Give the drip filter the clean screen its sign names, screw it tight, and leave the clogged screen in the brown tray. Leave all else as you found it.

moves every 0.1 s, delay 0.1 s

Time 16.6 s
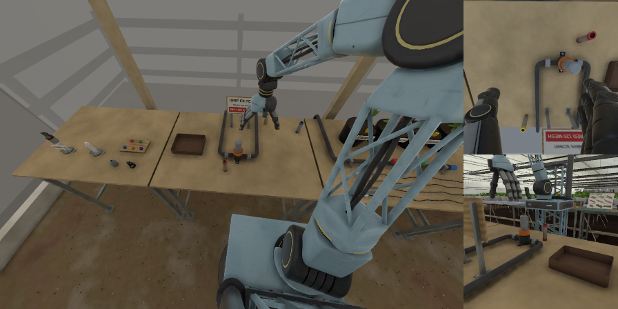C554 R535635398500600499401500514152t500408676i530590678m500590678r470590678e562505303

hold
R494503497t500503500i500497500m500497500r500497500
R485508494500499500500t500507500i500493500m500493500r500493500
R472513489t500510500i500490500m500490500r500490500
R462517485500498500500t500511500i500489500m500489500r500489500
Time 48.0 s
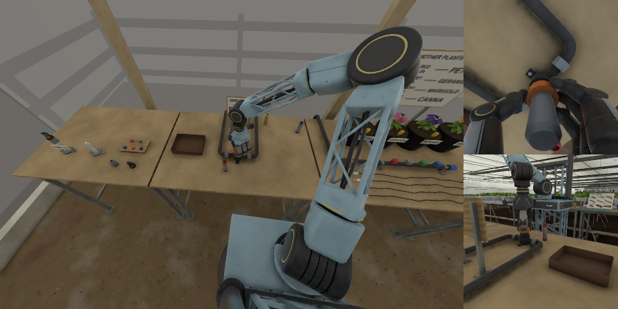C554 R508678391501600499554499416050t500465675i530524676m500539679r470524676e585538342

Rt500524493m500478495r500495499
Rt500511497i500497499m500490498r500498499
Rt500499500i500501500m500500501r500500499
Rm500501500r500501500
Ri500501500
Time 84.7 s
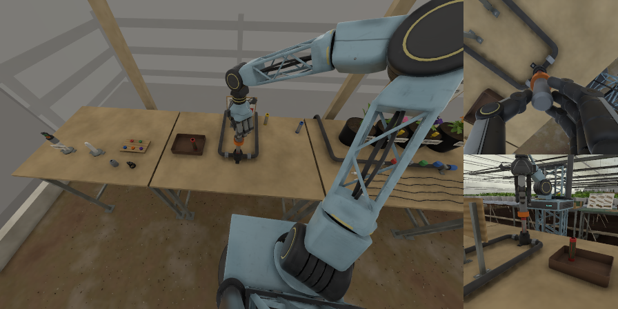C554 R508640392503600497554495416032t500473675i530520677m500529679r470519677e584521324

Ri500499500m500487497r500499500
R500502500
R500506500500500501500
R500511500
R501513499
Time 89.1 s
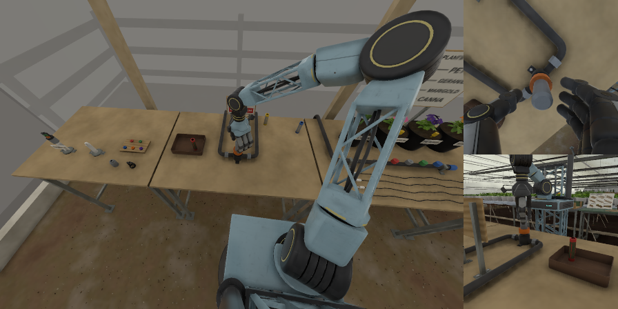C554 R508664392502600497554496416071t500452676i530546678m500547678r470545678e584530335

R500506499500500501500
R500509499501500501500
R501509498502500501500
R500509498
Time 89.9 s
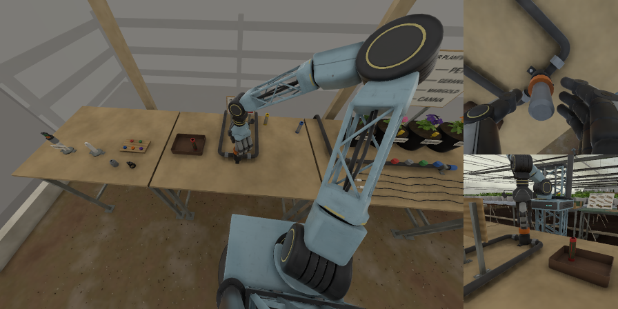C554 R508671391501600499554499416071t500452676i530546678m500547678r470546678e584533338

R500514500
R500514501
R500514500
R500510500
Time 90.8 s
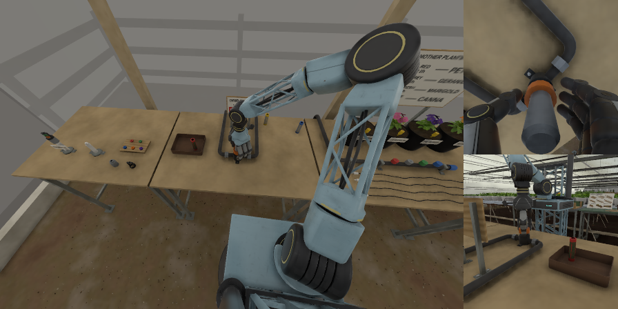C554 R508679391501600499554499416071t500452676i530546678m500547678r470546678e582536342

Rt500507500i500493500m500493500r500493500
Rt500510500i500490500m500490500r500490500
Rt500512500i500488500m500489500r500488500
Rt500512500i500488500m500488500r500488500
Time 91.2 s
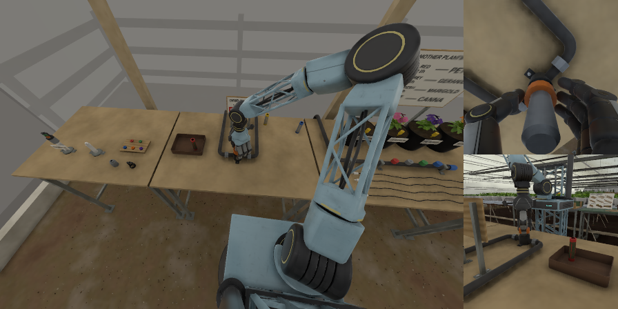C554 R508679391501600499554499416055t500460676i530537678m500538678r470537678e582536342

Rt500501500i500493500m500497500r500493500
Rt500509497i500499499m500494498r500499499
Rt500520494i500496498m500488497r500496498
Rt500529491i500492497m500484496r500492497
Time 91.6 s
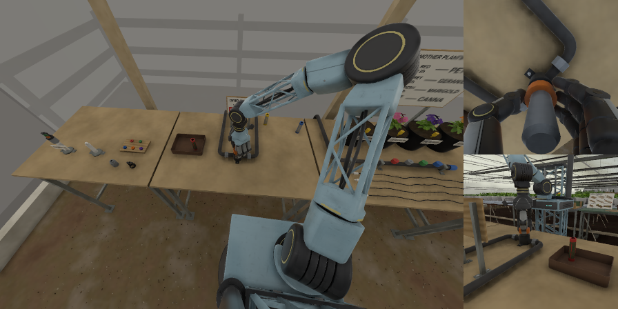C554 R508679391501600499554499416052t500462676i530530677m500537678r470530677e582536342

Rm500484496
R501499499500506500500t500528491i500491498m500479495r500491498
R501499499500517500500t500528491m500477495
R501499499500530500500
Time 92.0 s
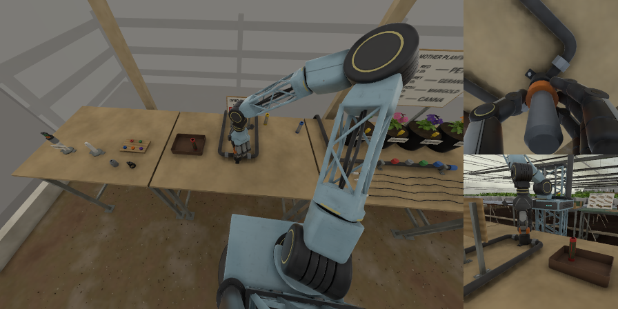C554 R508679391501600499545499411051t500464675i530525676m500538678r470524675e581535341

R501499499500541500500r500495499
R501499499500548500500r500496499
R501499499500550500500
R501499499500551500500
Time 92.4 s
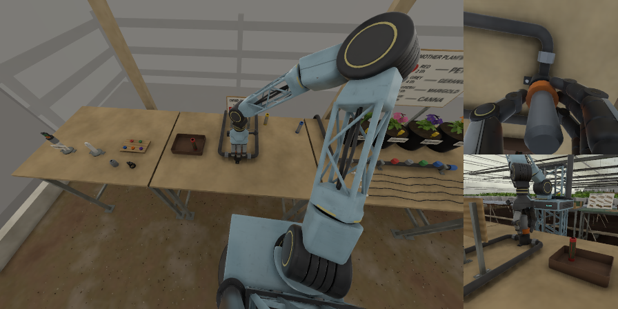C554 R509679392500600499482499402050t500465675i530525676m500539679r470524676e572529338

R501500498500552499500
R501499498500553499500
R500499498500553499500
R500500498500553500500
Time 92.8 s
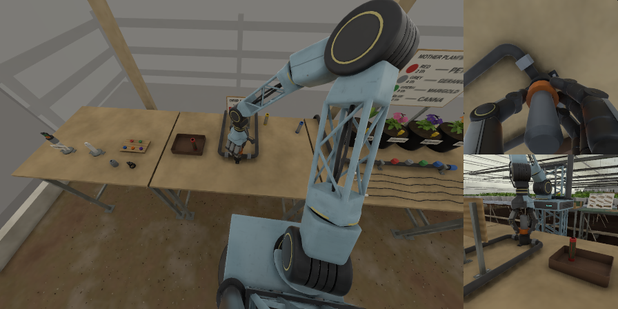C554 R509679391500600499419499441050t500465675i530525676m500539679r470524676e562524334

R499499498500553500500
R499499498500553499500
R499499498500553499500
R498499498500553499500
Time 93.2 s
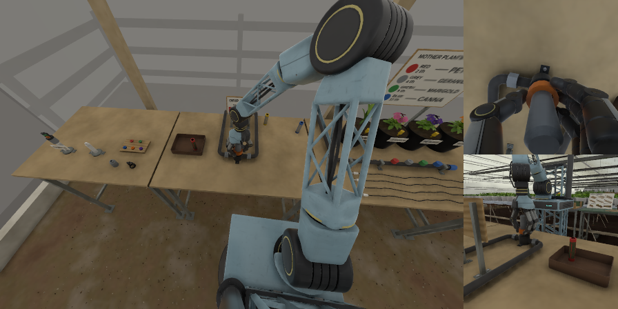C554 R509679391500600499401500513050t500465675i530525676m500539679r470524676e551521331

R498499499500553499500
R498499499500552499500
R498499499500552500500
R498499500500553500500
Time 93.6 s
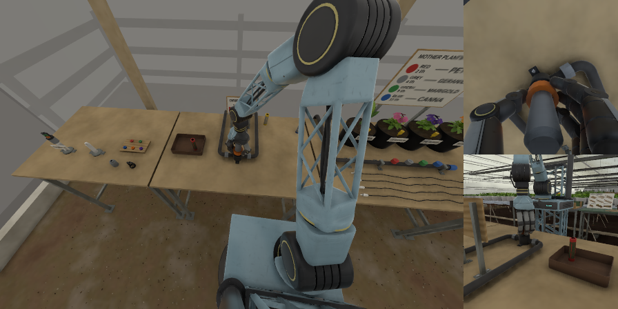C554 R509679390500600499437500578050t500465675i530525676m500539679r470524676e542519327

R497499500500553499500
R497499500499553499500
R498499501499553500500
R498499501500553500500
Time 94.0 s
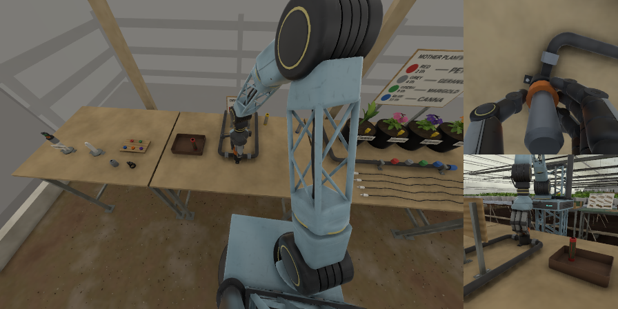C554 R509679390500600499509501600050t500465675i530525676m500539679r470524676e532518325

R498499501500553500500
R498499502499553500500
R499499502499553500500
R499499502500553500500
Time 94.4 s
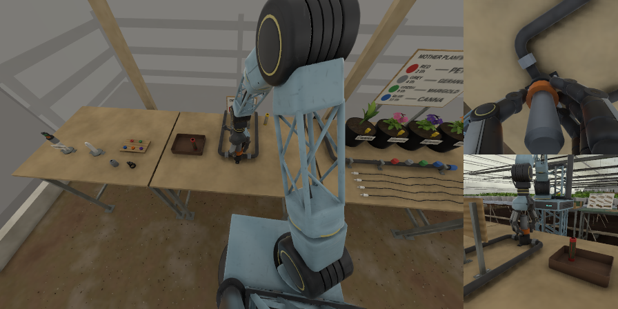C554 R508679390500600499575500566050t500465675i530525676m500539679r470524676e522518322

R499499502500553500500
R500499502499553500500
R500499502499553500500e481504495
R501499502500552500500
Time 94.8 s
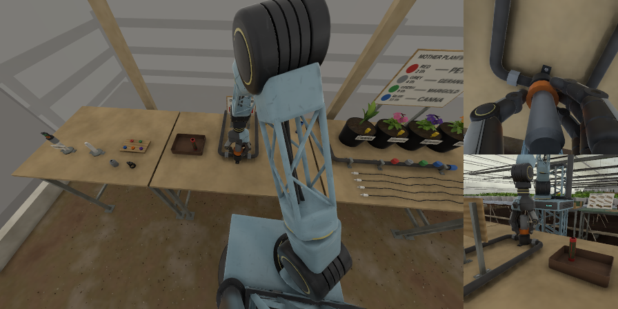C554 R508679391501600499600499495050t500465675i530525676m500539679r470524676e513520319

R501499501500552500500
R501499501500553500500
R501500501500553500500t500526491i500493498m500475494r500495499
R502500500501552500500
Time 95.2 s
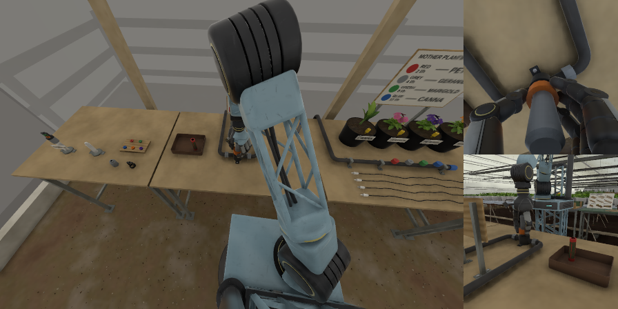C554 R508679392501600499568499427050t500465675i530525676m500539679r470524676e503523317

R502499500501552500500
R502499500500548500500
R502500500500542500500
R501499499500528500500
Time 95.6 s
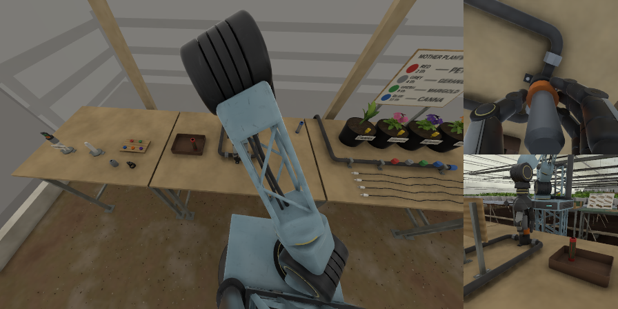C554 R509679392500600499506499400050t500465675i530525676m500539679r470524676e494526315

R501499499500512500500
hold
hold
Rt500517495i500495499m500484497r500497499
R500499499501498500500t500504499i500499500m500496500r500499500e494501497
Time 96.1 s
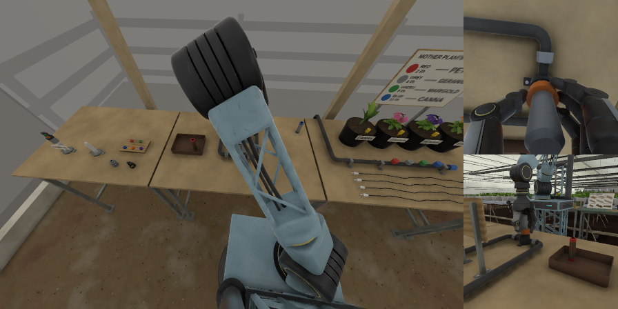C554 R509679392500600498494498400051t500465675i530525676m500539679r470524676e492527314

R500499499501497500500t500499500i500501500m500501500r500501500e491503496
Re492503496
R500499499500498499500t500500499i500501500m500501500r500502500
R500499499500496500500t500500499i500501500m500501500
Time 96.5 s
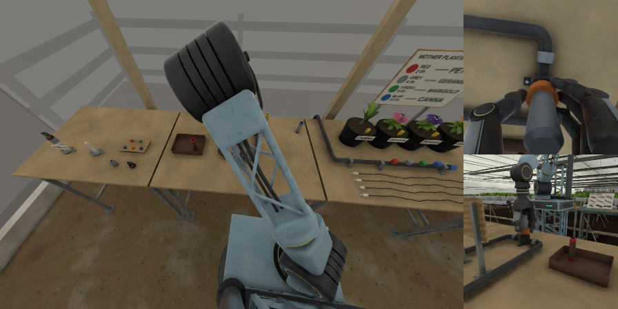C554 R509679392500600499497499400055t500462676i530526676m500541679r470525676e489528313

R500500499500489500500t500497500i500504500m500503500r500504500
R501500499500480500500t500493500i500513501m500506500r500512501
R500500499500466500500t500488500i500517501m500509499r500517501
R500500499500454500500t500489500i500515501r500516501
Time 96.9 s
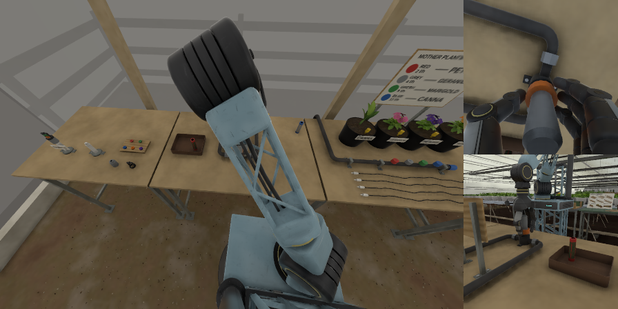C554 R509679391501600499526499403065t500457676i530536677m500546679r470535677e494526314

R500500500500449501500t500494500i500509501m500504499r500511501
R500500500500448501500m500500499
R500499500500448500500m500498500
R500499500500448500500t500501500i500501500m500497500
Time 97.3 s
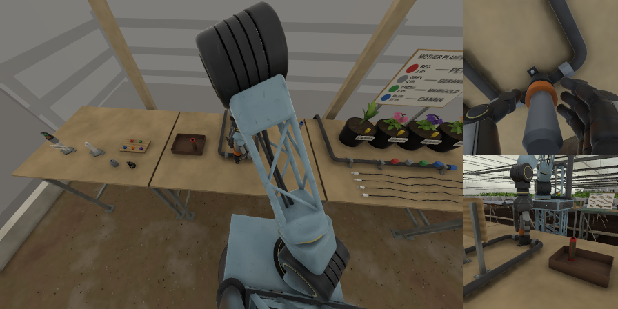C554 R509679391501600499585499448074t500451675i530545678m500549678r470545678e504522317

R500499500500448501500
R500500500500448501500m500498500
R500500499500448501500
R500500500500448500500
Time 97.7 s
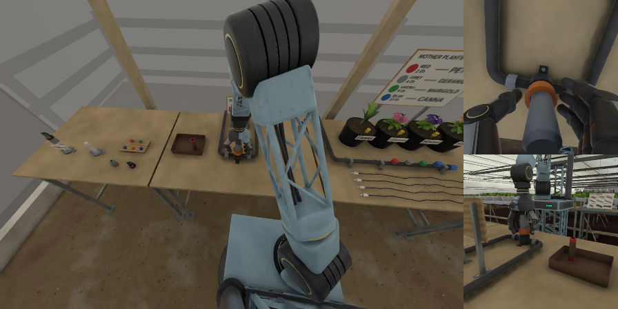C554 R508680391501600499598500522072t500452675i530546678m500547678r470546678e514520320

R501499500500448500500
R500499500500448501500
R500500500500448501500
R501500500500448501500
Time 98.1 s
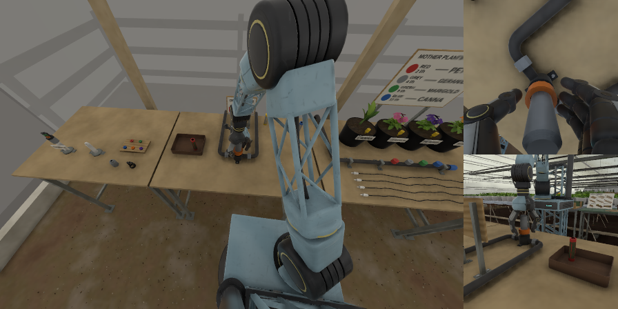C554 R508680391501600499555500583071t500452675i530546678m500547678r470546678e523519323

R500500500500449500500
R500499500500449500500
R500500500500448500500
R501500500500448501500
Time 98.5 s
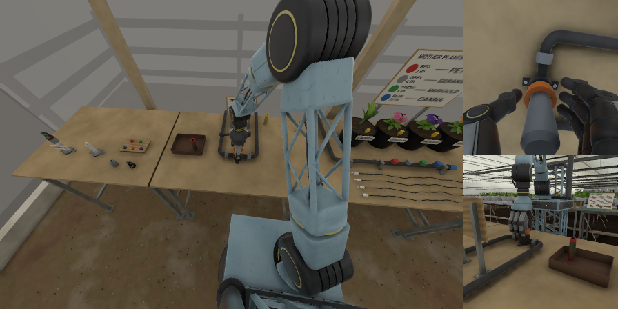C554 R509680391501600499483501598071t500452675i530546678m500547678r470546678e532518325

R501500499500448501500
R500500499500448500500
R500500500500448500500
R500500500500448500500
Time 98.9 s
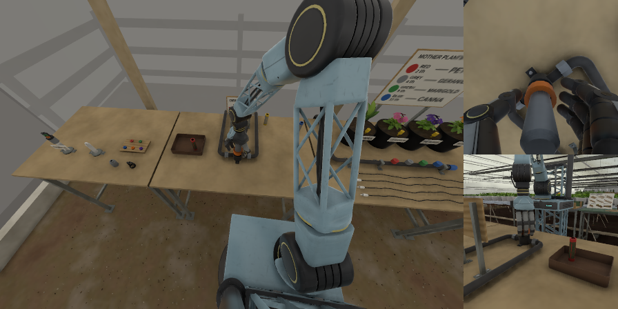C554 R508680391500600500419501559071t500452675i530546678m500547678r470546678e542519328

R501500500500449500500
R500500500500449500500
R500500500500448500500
R501500500500448500500
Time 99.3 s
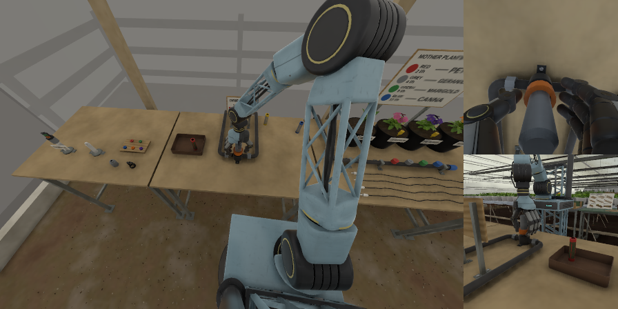C554 R508680391501600499401501487071t500452675i530546678m500547678r470546678e552521331

R500500499500448500500
R500500500500448500500
R500500500500448500500
R501501500500449500500
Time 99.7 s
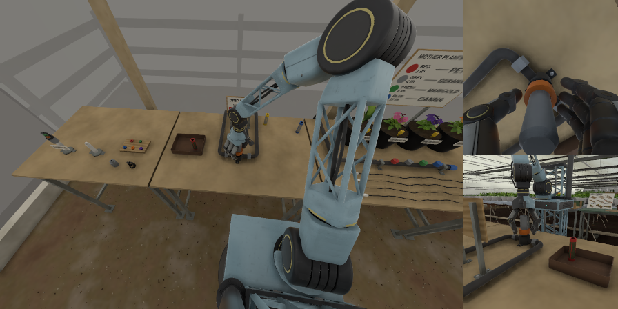C554 R508680391501600499438500422071t500452675i530546678m500547678r470546678e562525335

R500500500500450500500
R500500500500450500500
R500500500500450501500
R501501499500452501500
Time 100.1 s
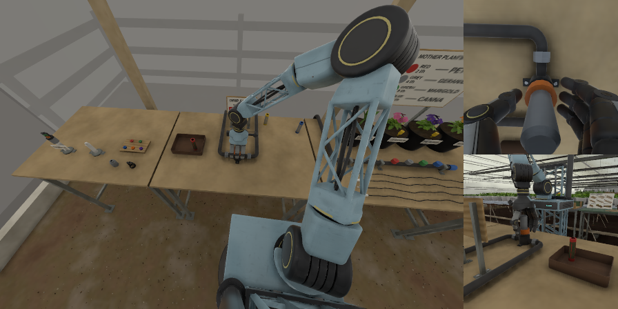C554 R508680391501600499506499400071t500452675i530546678m500547678r470546678e573530338

R501500500500457500500e528518511
R500500500500465500500
R500500500500480500500
hold
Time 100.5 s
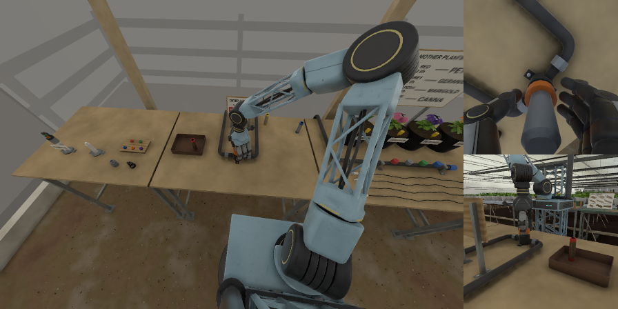C554 R508680391500600499554499416071t500452675i530546678m500547678r470546678e581536341

hold
hold
Rt500502500i500498500m500498500r500498500
R500500500t500506500i500494500m500494500r500494500
Rt500509500i500491500m500491500r500491500
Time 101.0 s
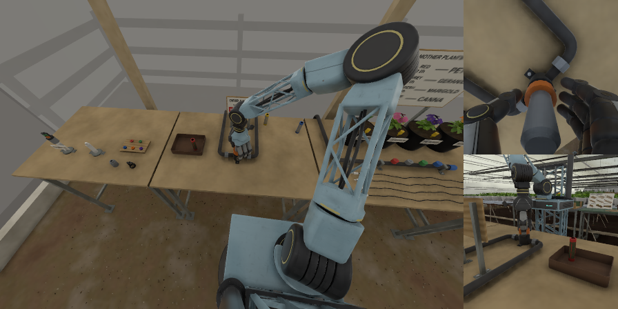C554 R508680391500600499554499416068t500453676i530544678m500545678r470544678e581535342

Rt500511500i500489500m500489500r500489500
Rt500512500i500488500m500488500r500488500
Rt500512500i500488500m500488500r500488500
Rt500506499i500499499m500497499r500499499
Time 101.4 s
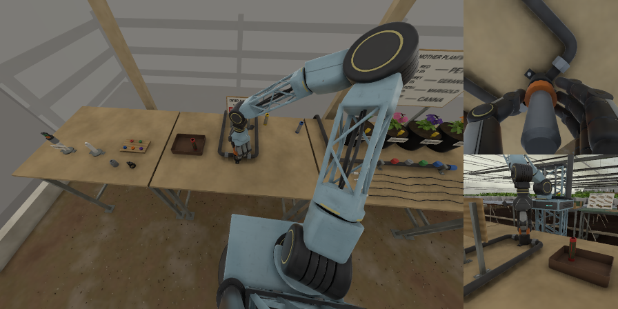C554 R508680391500600499554499416053t500461676i530531678m500538679r470531678e581535342

Rt500516495i500497498m500491497r500497498
Rt500526491i500493497m500485496r500493497
Rt500527491m500484496
R501500499500503500500t500528491i500490498m500479496r500490498
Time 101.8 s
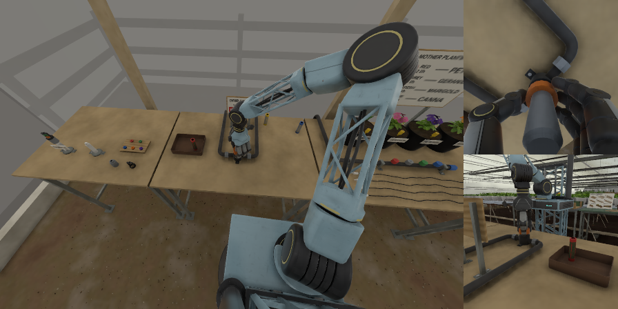C554 R508680391500600499554499416051t500464675i530526676m500539678r470525676e581536342

R501500499500513500500m500477495
R501500499500525500500
R501500499500538500500r500495499
R501500500500547500500
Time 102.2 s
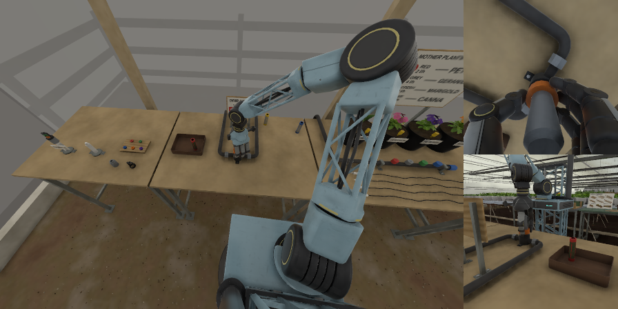C554 R508680391500600499523499403051t500464675i530524676m500539678r470524676e577533340

R501500499500550500500
R501500499500551500500
R500500499500552500500
R500500499500552500500
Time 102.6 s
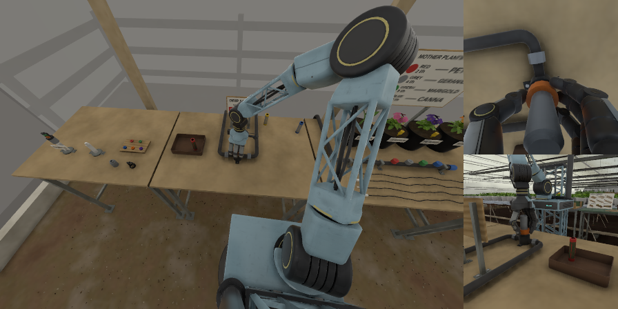C554 R509680392500600499452499412051t500465675i530524676m500539678r470524676e567527337

R500500499500553500500
R500500499500553499500
R499499498500553499500
R499500499500553499500
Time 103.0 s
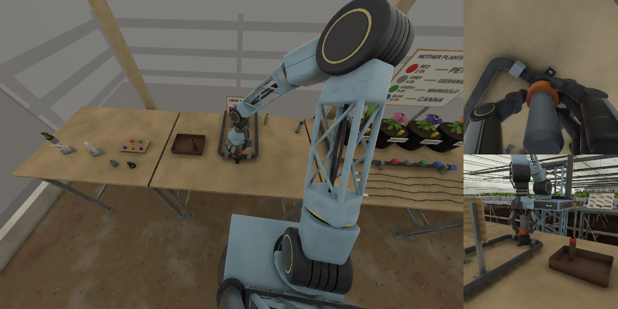C554 R509680391500600499405500470051t500465675i530524676m500539678r470524676e556523333

R499500499500553500500
R498499499500552500500
R498500499500552500500
R498500500500553499500
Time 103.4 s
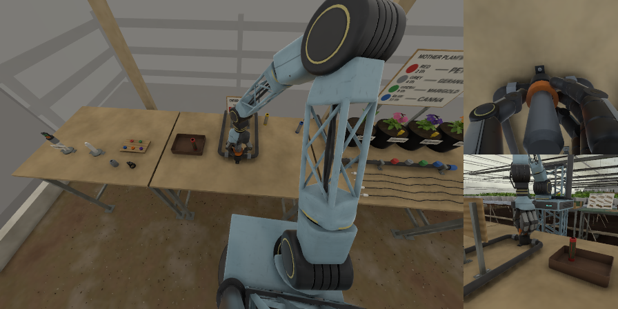C554 R509680391500600499410500544051t500465675i530524676m500539678r470524676e546520330

R498499500500553499500
R498499500500553499500
R498500500500553500500
R498500501500553500500
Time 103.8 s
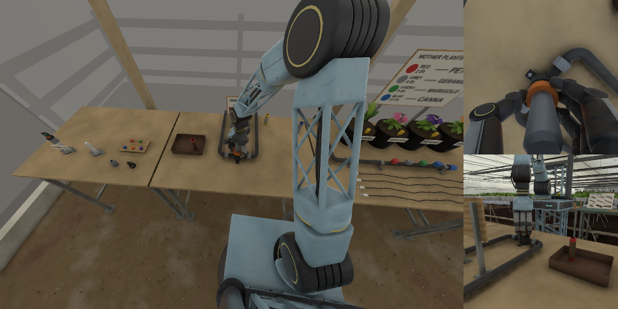C554 R509680390500600499466501594051t500465675i530524676m500539678r470524676e536519327

R498499501500552500500
R498499501499552499500
R498500501499553500500
R498500502500553500500
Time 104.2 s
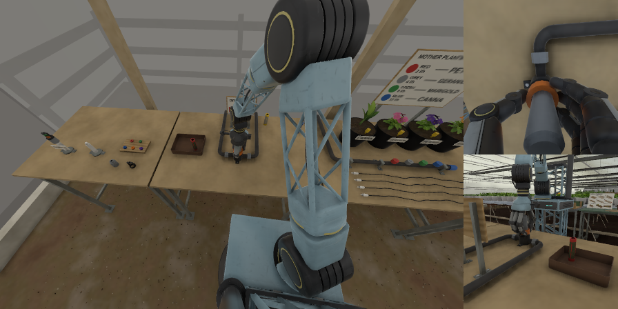C554 R509680390500600499540501592051t500465675i530524676m500539678r470524676e527519324

R499499502500553500500
R499500502500553500500
R499500502499553500500
R500500502499553500500
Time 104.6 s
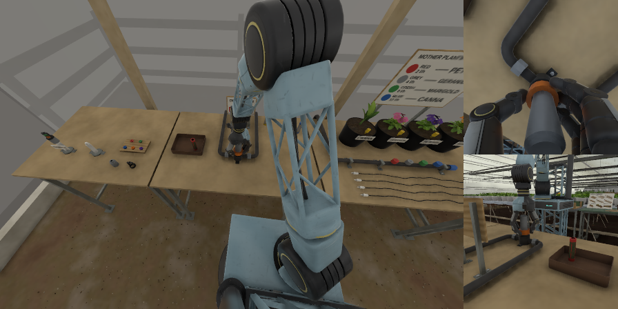C554 R508680391500600499592500538051t500465675i530524676m500539678r470524676e517520321

R500500502500552500500
R500500502500552500500
R501500501500552500500
R501500501500552500500
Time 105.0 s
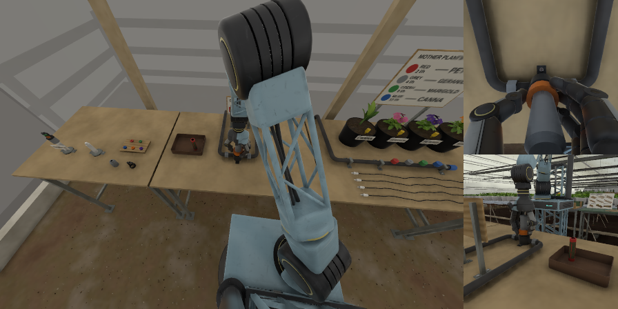C554 R508680391501600499593499464051t500465675i530524676m500539678r470524676e507522318

R501500501500552500500
R501500501500553500500
R501500500500552500500
R501500500500549500500
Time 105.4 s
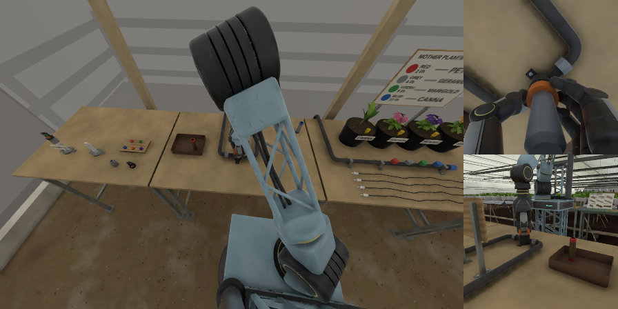C554 R508680392500600499542499409051t500465675i530524676m500539678r470524676e497525316

R501500500500544500500
R501500499501533499500
R500500499501517499500
hold
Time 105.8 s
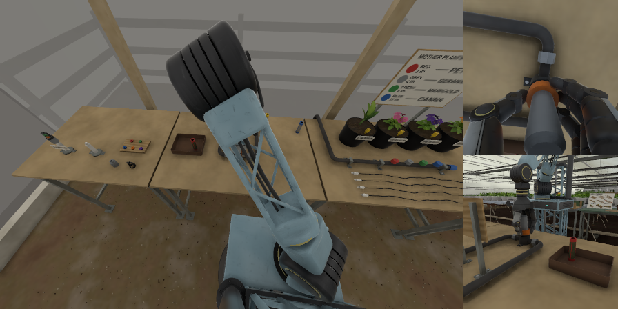C554 R509680392501600499495499400051t500465675i530524676m500539678r470524676e490529314

hold
Rt500521494i500495499m500480496
R500499499500498500500t500508498i500498499m500492499r500498499e498501498
R500499499500497500500t500499500i500501500m500500501r500501500e495502497
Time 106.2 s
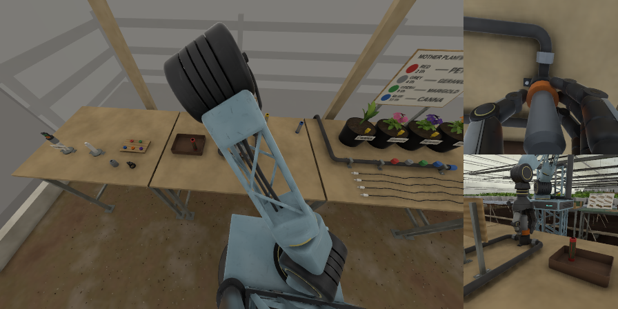C554 R509680392501600499495499400051t500465675i530525676m500540679r470524676e489529314

Rm500501500e493503497
R500499500501498500500i500501500r500501500
R500500500500496500500t500500499i500501500m500501500r500502500
R500500499500489500500t500499500i500503500m500503500r500503500
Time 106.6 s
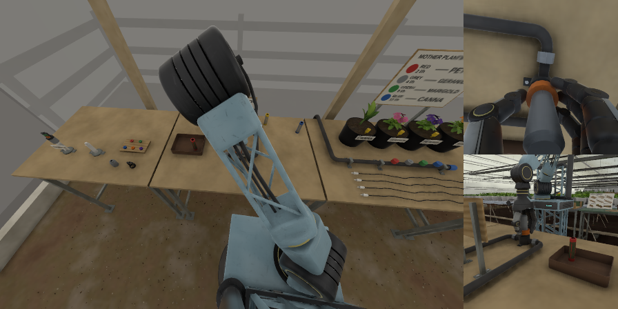C554 R509680392501600499499499400056t500462676i530526676m500541679r470526676e488529313

R500500499500480500500t500494500i500510501m500506500r500510501
R500500498500467501500t500489500i500519501m500509499r500517501
R500500499500457501500t500487500m500508499r500517501
R501500500500451500500t500493500i500511501m500504499r500512501
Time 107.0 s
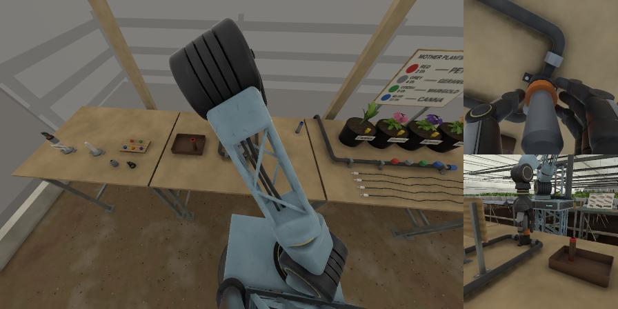C554 R509680391500600499542499409072t500454675i530541677m500549678r470540677e494526315

R500499500500448500500
R500499500500448501500t500501500m500498500
R500499500500448501500i500501500m500497500
R501500500500448500500m500497500r500501500
